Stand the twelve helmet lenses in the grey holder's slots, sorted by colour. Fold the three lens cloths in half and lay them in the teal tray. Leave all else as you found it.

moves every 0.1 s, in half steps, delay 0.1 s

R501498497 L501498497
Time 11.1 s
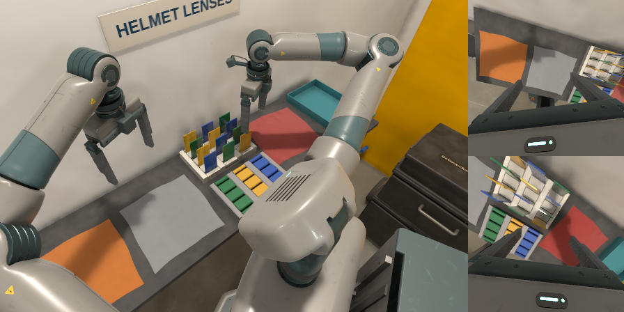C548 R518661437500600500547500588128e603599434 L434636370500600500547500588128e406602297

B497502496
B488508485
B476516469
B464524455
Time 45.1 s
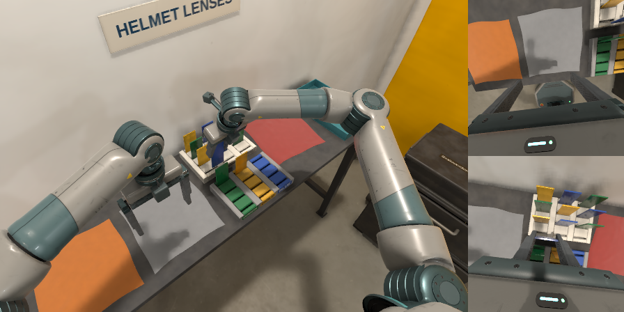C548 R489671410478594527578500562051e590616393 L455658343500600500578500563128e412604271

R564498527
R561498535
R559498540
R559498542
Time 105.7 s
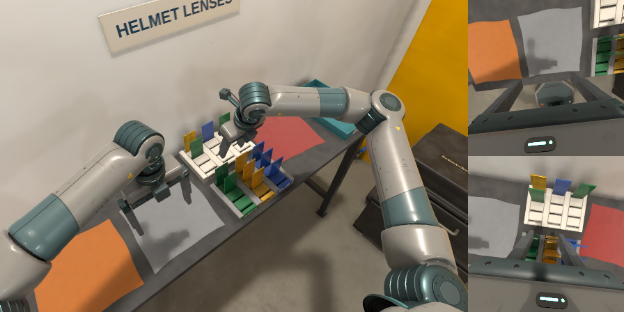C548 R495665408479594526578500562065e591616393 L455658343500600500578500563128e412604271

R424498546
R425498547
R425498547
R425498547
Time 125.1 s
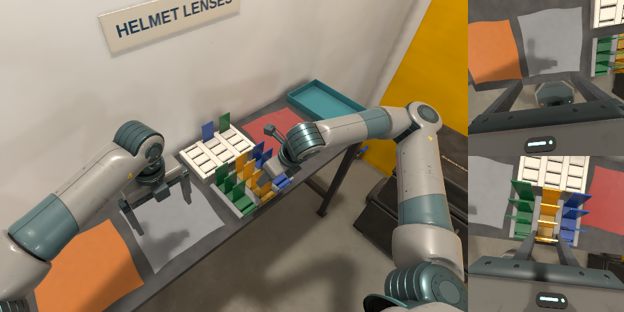C548 R526677384479594527578500562051e621624389 L455658343500600500578500563128e412604271

R498514496
R501512497
R501512497
R501512497
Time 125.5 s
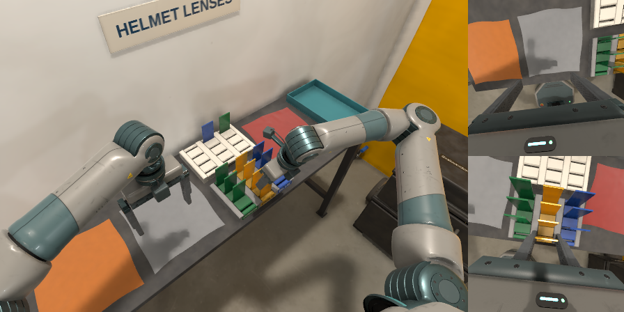C548 R526679384479594527578500562051e621625390 L455658343500600500578500563128e412604271

R498512496
R498512496
R498512496
R499512498
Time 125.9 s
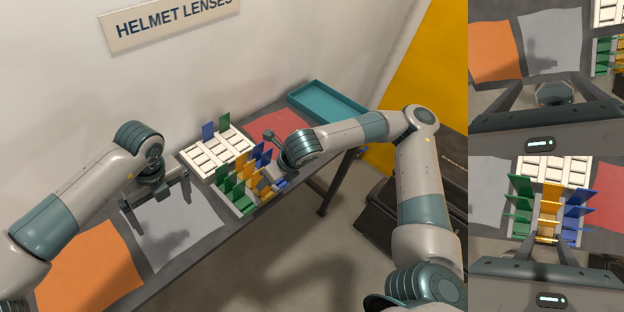C548 R526682384479594527578500562051e621626390 L455658343500600500578500563128e412604271

R499512498
hold
hold
R499498498
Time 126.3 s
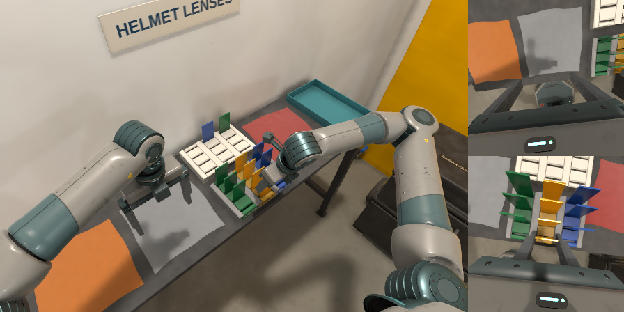C548 R526683384478594527578500562051e621627390 L455658343500600500578500563128e412604271

hold
hold
hold
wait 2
R501498497500500500514
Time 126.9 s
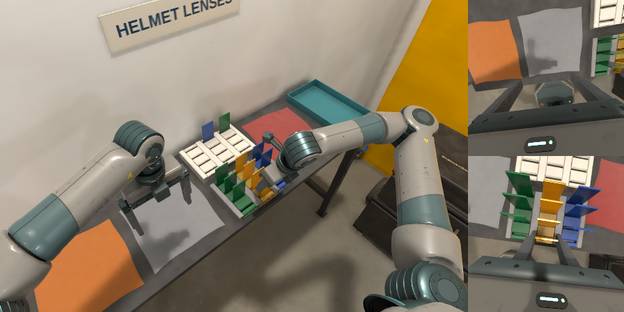C548 R526683384479594527578500562051e621627390 L455658343500600500578500563128e412604271

hold
hold
hold
hold
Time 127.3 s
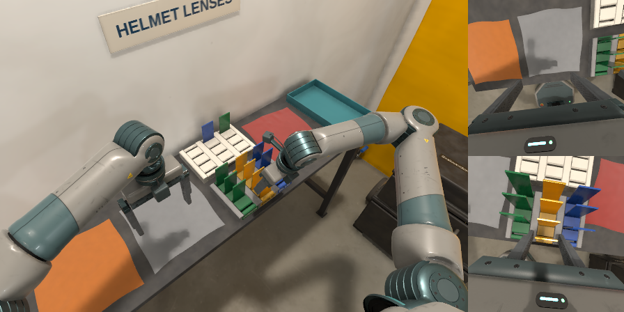C548 R526683384479594527578500562065e621627390 L455658343500600500578500563128e412604271

hold
R498490496
R498480496
R498468496
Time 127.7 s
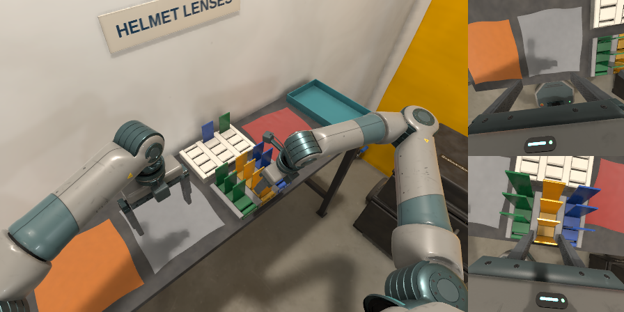C548 R526682384479594527578500562065e621627390 L455658343500600500578500563128e412604271

R499460498
R501450497
R499442498
R494432502
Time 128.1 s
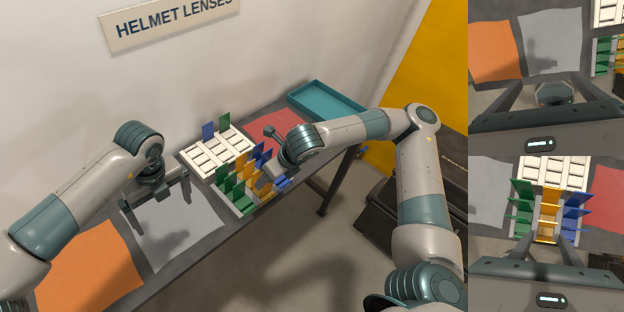C548 R526675384479594527578500562065e621624390 L455658343500600500578500563128e412604271

R488430512
R474444531502500499500
R459464548
R448482561e456490510
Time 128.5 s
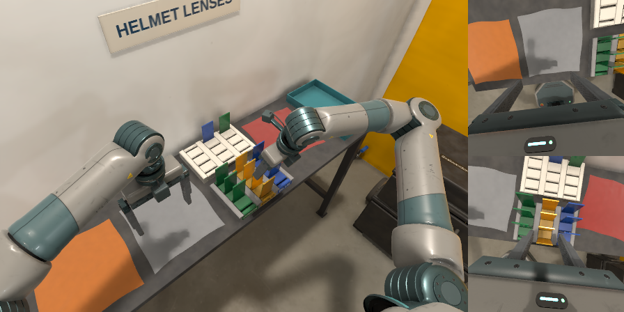C548 R522666389479594527578500562065e617620390 L455658343500600500578500563128e412604271

R444492567
R443496570
R443496570
R442498568
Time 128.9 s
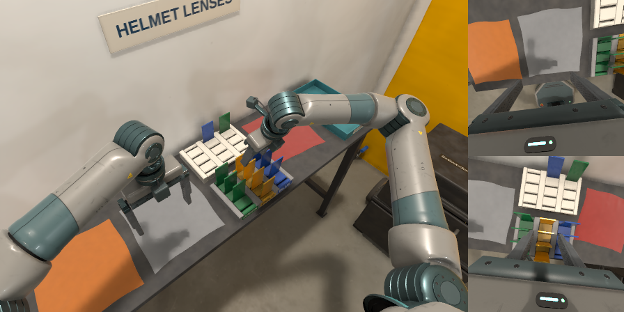C548 R513665400479594527578500562065e609619392 L455658343500600500578500563128e412604271

R443498570
R442498568
R443498570
R442496568
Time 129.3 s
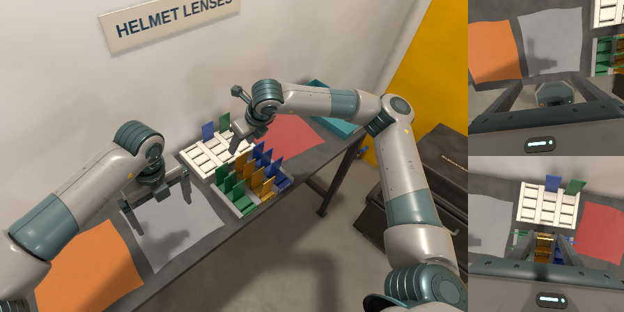C548 R503665412479594527578500562065e600620393 L455658343500600500578500563128e412604271

R443498570e439500504
R442496568e434496502
R443498570e433496500
R442496568
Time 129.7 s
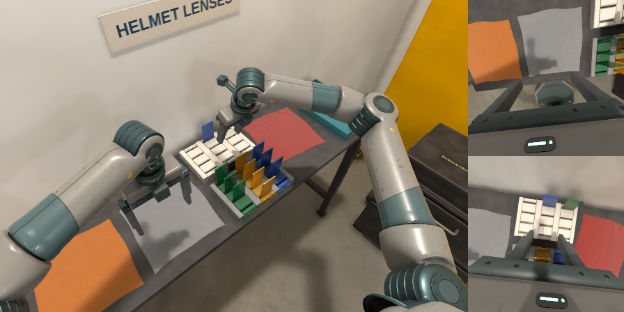C548 R494665424479594527578500562065e590619394 L455658343500600500578500563128e412604271

R442496568
R442496568
R443496570
R443502570
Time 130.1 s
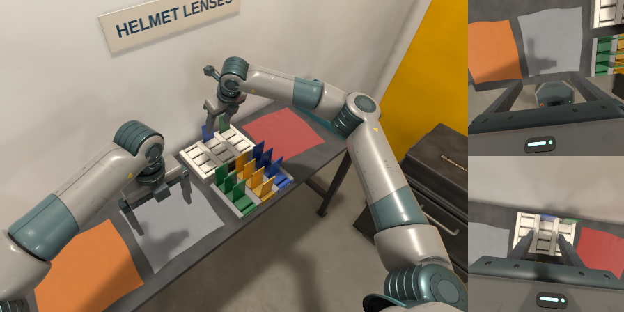C548 R484665436479594526578500562065e578619393 L455658343500600500578500563128e412604271

R448510566
R458530550503500501500
R473550533
R487562516
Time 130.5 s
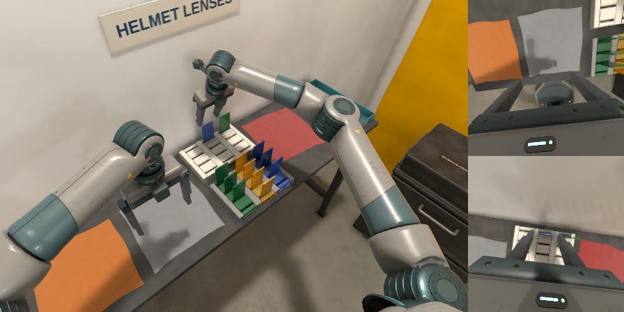C548 R476669446479594526578500562065e566621392 L455658343500600500578500563128e412604271

R495562504
R499556498
R499546498
R499536498
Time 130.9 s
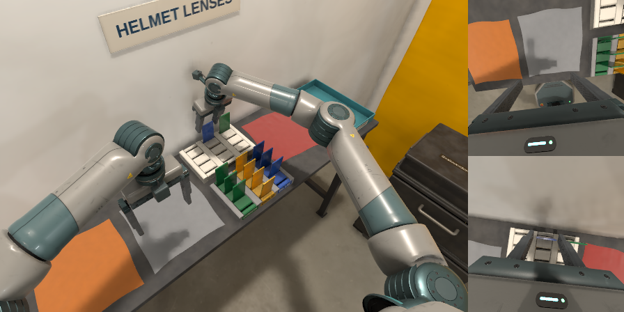C548 R476679447479594527578500562065e567626392 L455658343500600500578500563128e412604271

R499526498
R500516496
hold
hold
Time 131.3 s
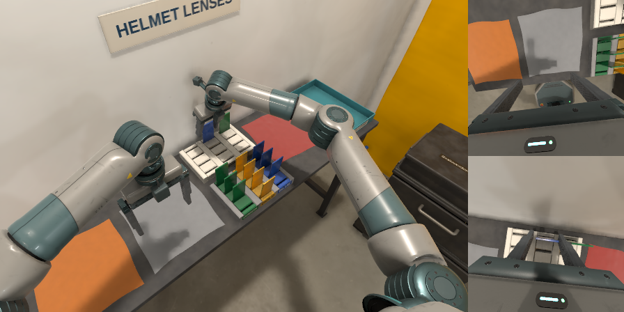C548 R475683447479594527578500562065e567628393 L455658343500600500578500563128e412604271

R501498497
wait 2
R501496497500500500496
hold
R501496497500500500496
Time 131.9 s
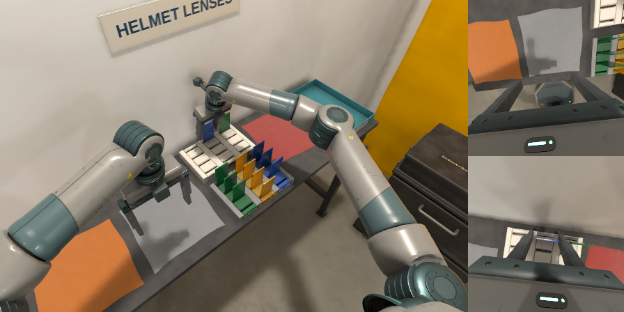C548 R476683447479594527578500562061e567628393 L455658343500600500578500563128e412604271

hold
R501498497500500500496
hold
R499498498500500500496
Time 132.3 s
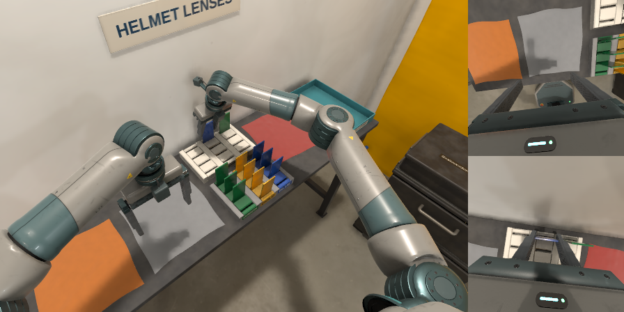C548 R476683447479594527578500562053e567628393 L455658343500600500578500563128e412604271

hold
R498498496500500500496
R500498496
hold
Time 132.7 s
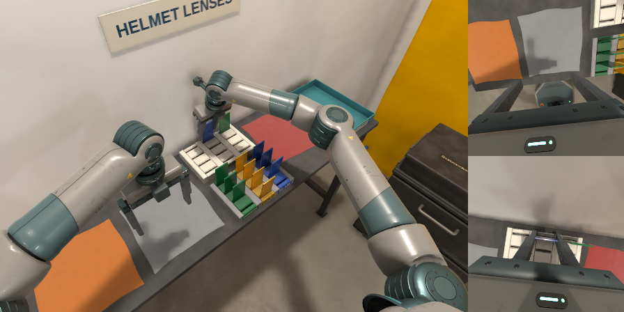C548 R476683447479594527578500562051e567628393 L455658343500600500578500563128e412604271

hold
R501490497
R501480497
R501464497
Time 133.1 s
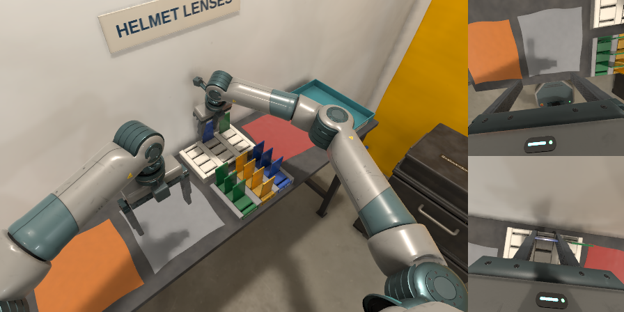C548 R476682447479594527578500562051e567628393 L455658343500600500578500563128e412604271

R501452497
R501440497
R501430497
R501420497
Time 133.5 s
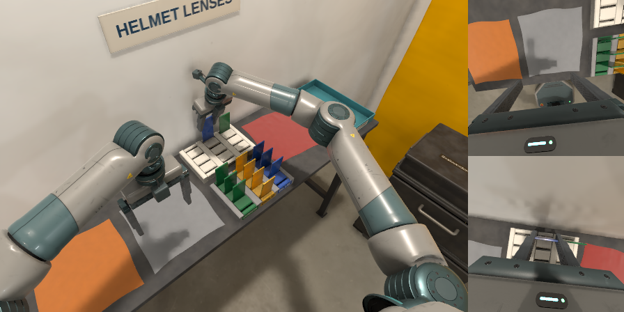C548 R476674447479594527578500562051e566623392 L455658343500600500578500563128e412604271

R500410496
R500398496
R506392493
R526402478
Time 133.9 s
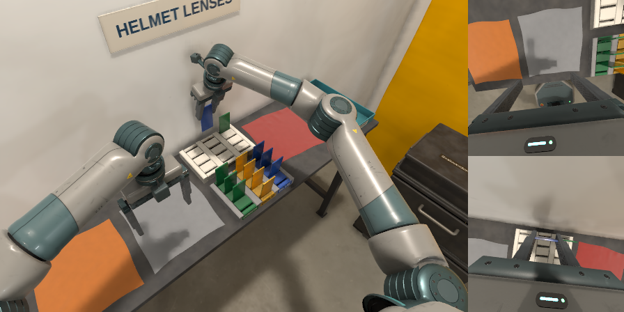C548 R476658447478594527578500562051e564615390 L455658343500600500578500563128e412604271

R550422459
R574452444
R587476434
R593492428
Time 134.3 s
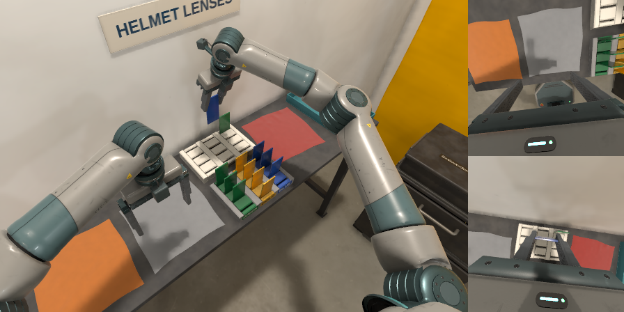C548 R486648439478593528578499562051e576611391 L455658343500600500578500563128e412604271

R594500425
R596500424
R594500425
R596498424e598508495
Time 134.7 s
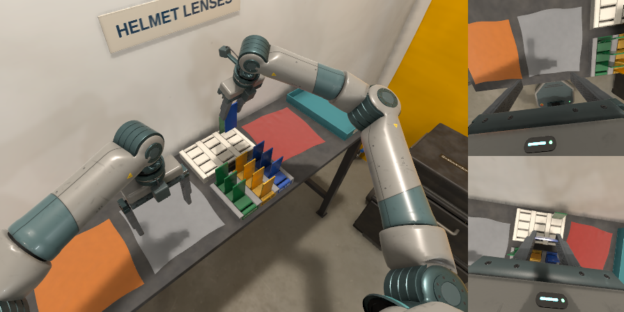C548 R501648428478593528578500562051e595612392 L455658343500600500578500563128e412604271

R593500423e596502490
R594500425e595508488
R593500423e590512486
R594498425e588512482
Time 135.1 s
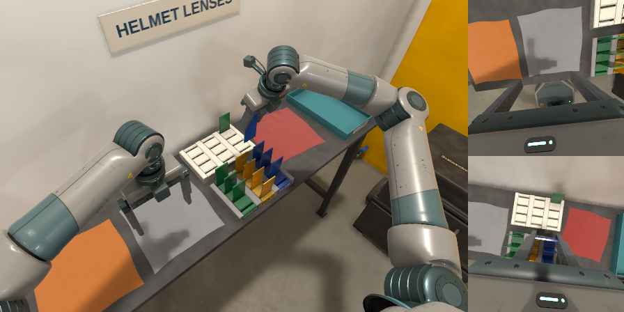C548 R517648416478593528578500562051e612613390 L455658343500600500578500563128e412604271

R593500423
R593500423
R592504426
R583524434
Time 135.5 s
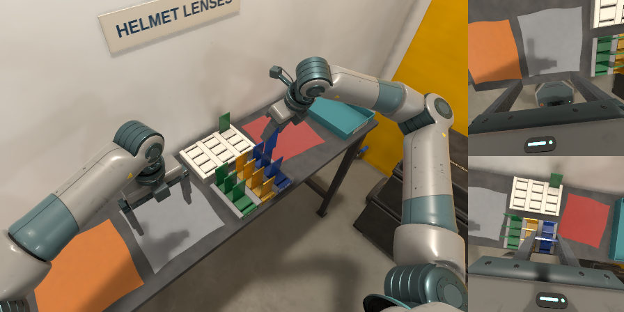C548 R533648404478593528578500562051e626615386 L455658343500600500578500563128e412604271

R568550445
R543576464
R520586481
R505586491e522530495
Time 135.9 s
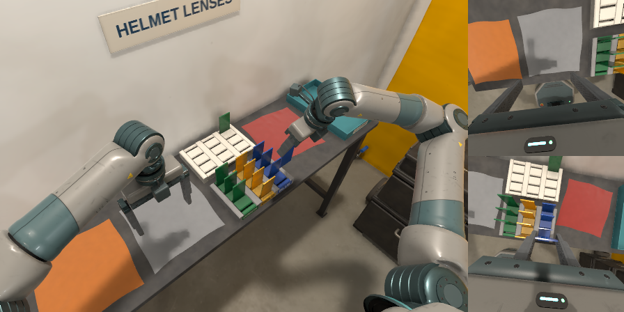C548 R542659397479594527578500562051e636622383 L455658343500600500578500563128e412604271

R500578496
R500564496
R500554496
R501542497
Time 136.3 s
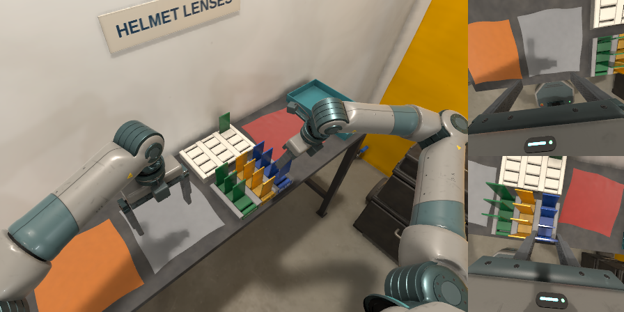C548 R542671397479594527578500562051e639625382 L455658343500600500578500563128e412604271

R501532497
R499516498
hold
hold
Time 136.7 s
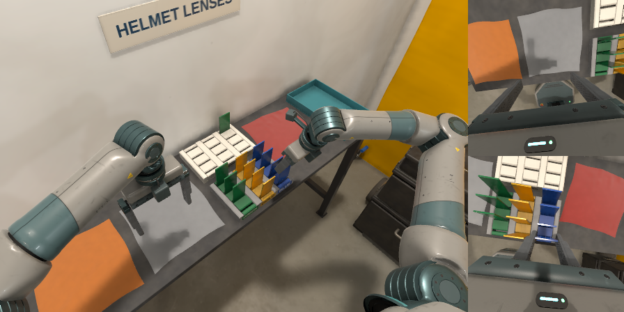C548 R542675397479594527578500562051e639627382 L455658343500600500578500563128e412604271

hold
R501500497
R501506497
R501510497
R498512496
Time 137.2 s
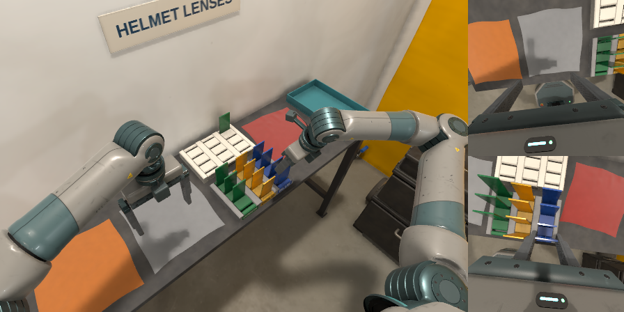C548 R542676397479594527578500562051e639628382 L455658343500600500578500563128e412604271

R498510496
R498512496
R498512496
R499512498
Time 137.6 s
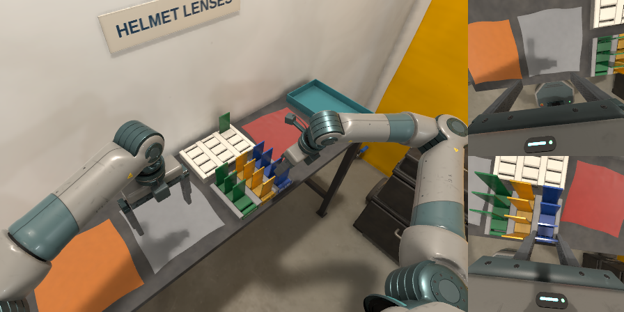C548 R541679397479594527578500562051e640629382 L455658343500600500578500563128e412604271

R499512498
R499512498
R500512496
R500512496
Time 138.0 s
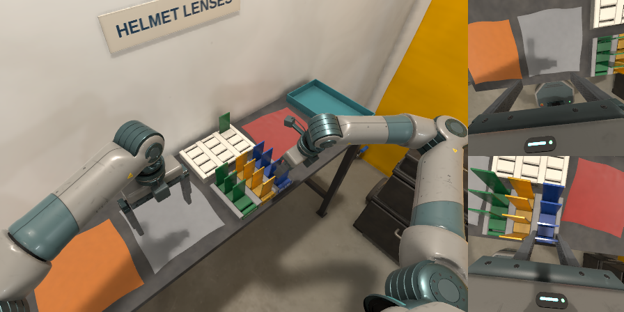C548 R541681397479594527578500562051e640630382 L455658343500600500578500563128e412604271

R500512496
R499512498
R499508498
hold
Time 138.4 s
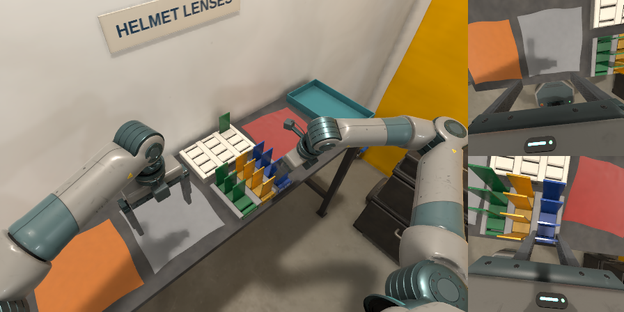C548 R541683397479594527578500562051e640630382 L455658343500600500578500563128e412604271

R499498498
hold
hold
hold
hold
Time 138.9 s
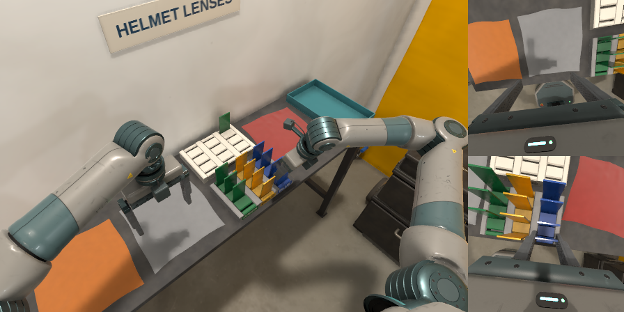C548 R541683397479594527578500562051e640630382 L455658343500600500578500563128e412604271

hold
R501498497500500500514
hold
hold
hold
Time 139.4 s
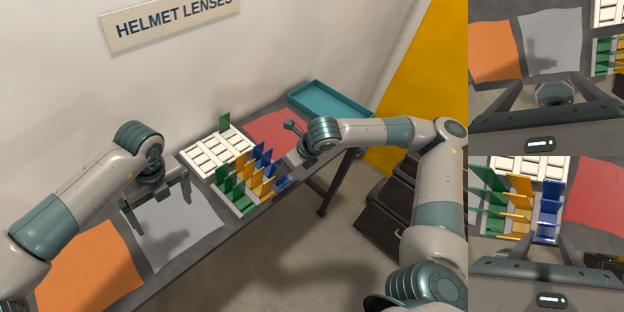C548 R541683397478594527578500562065e640630382 L455658343500600500578500563128e412604271

hold
hold
R499490498
R498480496
R498468496
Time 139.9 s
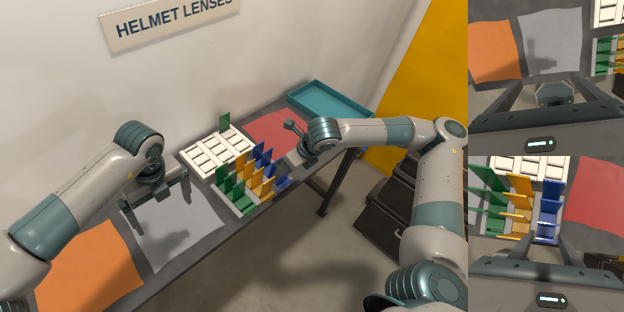C548 R541683397479594527578500562065e640630382 L455658343500600500578500563128e412604271

R498460496
R499450498
R499440498
R494434502502500499500
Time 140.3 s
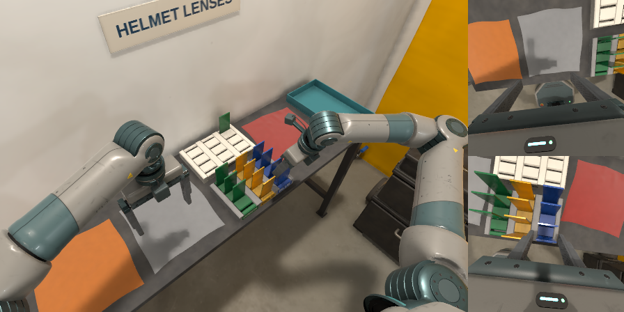C548 R541676397478594527578500562065e639628383 L455658343500600500578500563128e412604271

R488432512
R472446531
R459464548
R448482561e448486522
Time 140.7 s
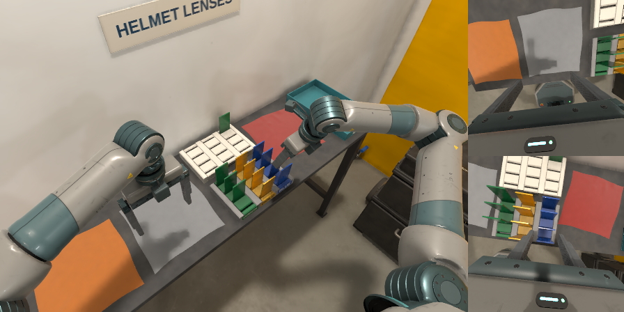C548 R539666400479594527578500562065e634624385 L455658343500600500578500563128e412604271

R444492567
R443496570
R442496568
R443496570
